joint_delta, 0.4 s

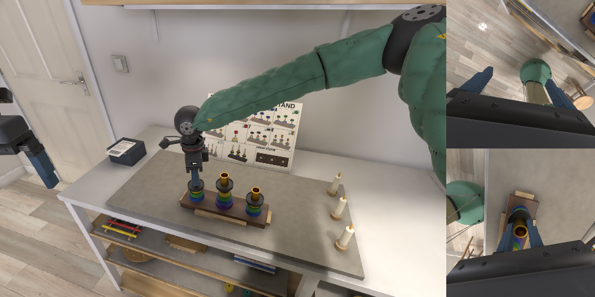R joints 112 18 -118 109 -75 64 165, 670 71 124, 0 0 -100, 99 12 0, 27. L joints 124 81 -98 140 -67 102 -118, 447 364 326, 0 0 -100, 0 -100 0, 110. Torso joints 607. Camera 150 2 586, 83 -3 -55, -4 -100 0

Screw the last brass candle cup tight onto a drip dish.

R500500500500501501499516
